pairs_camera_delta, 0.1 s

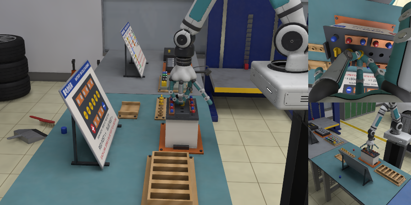R 112 -8 1554, -1 94 35, -75 22 -62, 6, tips 0 -6 146, 113 -37 129, 5 10 145, -9 13 147, -113 -37 129. Base. Camera 684, 1 -94 -34

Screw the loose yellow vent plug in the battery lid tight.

position x=+0 y=+1 z=+0 rotation rx=-0.3 ry=+24.0 rz=+8.7 grip=-6 thumb thumb_x=+0 thumb_y=+16 thumb_z=-11 index index_x=+0 index_y=+0 index_z=+0 middle middle_x=-6 middle_y=-11 middle_z=-7 ring ring_x=+7 ring_y=-10 ring_z=-6 little little_x=+0 little_y=+0 little_z=+0 | base forward=+0 left=+0 turn_left=+0.0
